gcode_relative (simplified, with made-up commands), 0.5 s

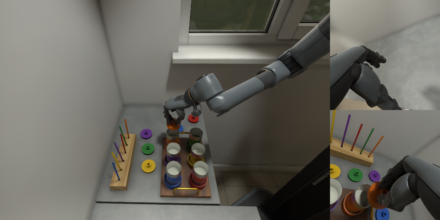R 399 -481 174, 0 -1 -100, 57 -82 1, 9, tips 16 32 123, 24 56 124, 6 58 125, -14 42 56. L 430 85 302, 0 0 -100, -100 0 0, 96, tips 17 13 122, 29 -106 123, 6 -107 125, -18 -107 121. Base. Camera 661 -81 686, -35 -64 -69, -87 49 -1

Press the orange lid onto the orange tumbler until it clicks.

T1 G91 G1 X10.3 Y16.4 Z-6.0 A0.4 B-0.2 C-0.1 S0.0
